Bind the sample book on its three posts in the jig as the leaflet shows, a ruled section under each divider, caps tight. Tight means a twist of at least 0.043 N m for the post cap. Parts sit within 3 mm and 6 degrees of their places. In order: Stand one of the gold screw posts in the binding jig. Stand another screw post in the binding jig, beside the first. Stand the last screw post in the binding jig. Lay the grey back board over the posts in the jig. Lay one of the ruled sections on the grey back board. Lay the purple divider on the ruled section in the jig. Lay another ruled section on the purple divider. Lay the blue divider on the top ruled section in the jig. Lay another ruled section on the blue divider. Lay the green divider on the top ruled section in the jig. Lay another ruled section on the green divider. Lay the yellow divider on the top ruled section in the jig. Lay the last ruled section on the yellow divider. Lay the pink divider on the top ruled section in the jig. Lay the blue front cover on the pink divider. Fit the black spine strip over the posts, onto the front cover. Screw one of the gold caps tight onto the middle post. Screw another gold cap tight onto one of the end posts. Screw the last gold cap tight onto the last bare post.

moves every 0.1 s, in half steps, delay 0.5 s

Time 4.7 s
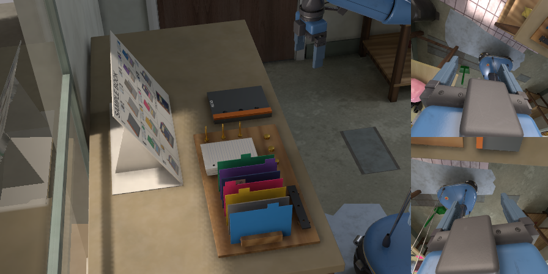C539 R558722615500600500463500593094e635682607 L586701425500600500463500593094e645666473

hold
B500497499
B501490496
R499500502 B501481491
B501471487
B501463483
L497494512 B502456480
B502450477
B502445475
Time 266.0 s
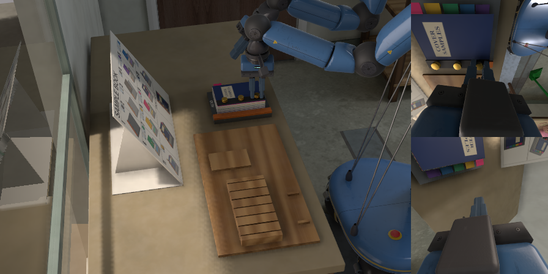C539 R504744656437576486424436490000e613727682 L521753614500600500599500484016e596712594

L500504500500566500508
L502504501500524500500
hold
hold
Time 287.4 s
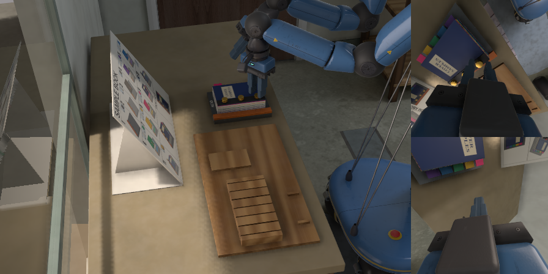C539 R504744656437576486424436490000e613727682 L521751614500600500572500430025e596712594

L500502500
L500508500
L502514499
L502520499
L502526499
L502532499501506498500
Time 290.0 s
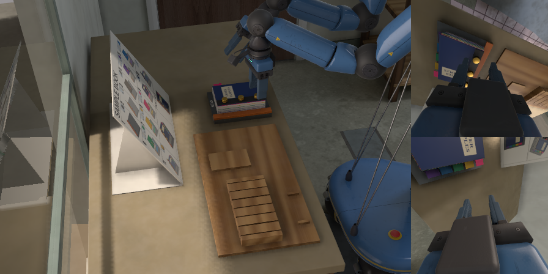C539 R504744657437576486424436490049e613727682 L521748611497600501535502406054e597713593

L504472451505450512500
L504472451505450512500
L503476455505456512500
L502480465503464509500
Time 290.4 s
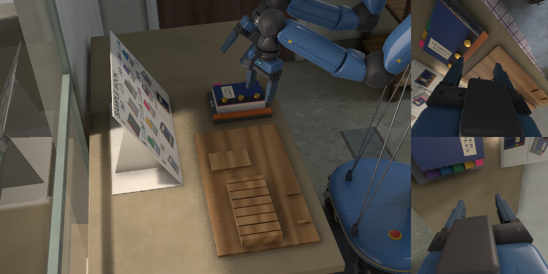C539 R503744656437576486424436490070e613727682 L521742601485599502565511425070e601716588

L502484473502472507500
L502488480502480507500
L502492486501486504500
L501494490499490502500
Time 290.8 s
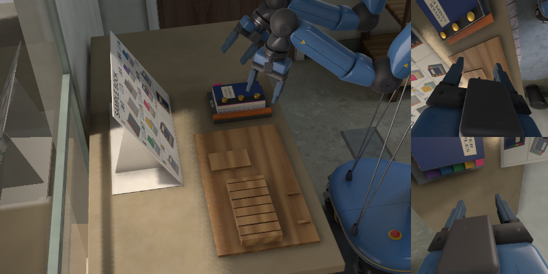C539 R503744656437576486424436490070e613727682 L522735590475597500587522456070e605719584

hold
hold
L500500500500500500500
hold
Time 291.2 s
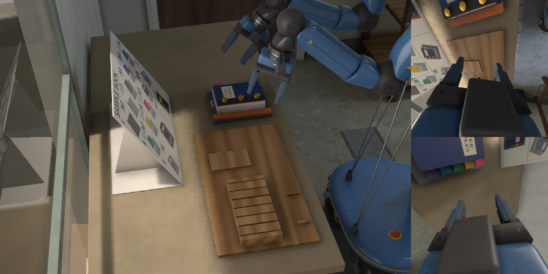C539 R503744656437576486424436490070e613727682 L523732584470595496592528474070e607720582

hold
hold
hold
hold
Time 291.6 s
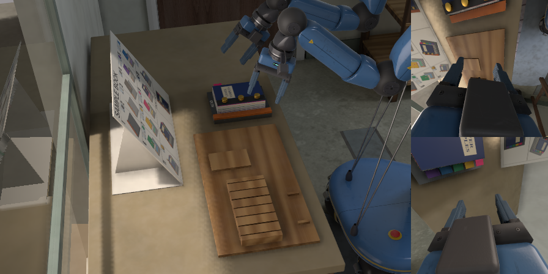C539 R503744656437576486424436490070e613727682 L523732583470595495593529477070e607720582

hold
hold
hold
hold
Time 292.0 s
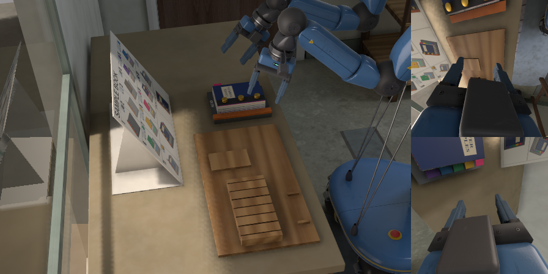C539 R503744656437576486424436490070e613727682 L523732583470595495593529477070e607720582

hold
hold
hold
hold
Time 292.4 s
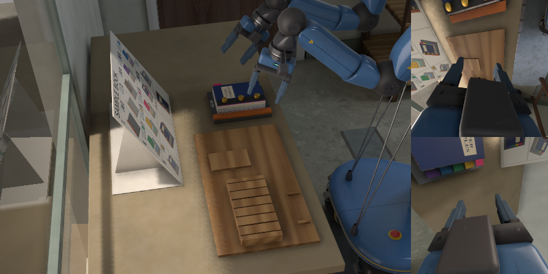C539 R503744656437576486424436490070e613727682 L523732583470595495593529477070e607720582

done
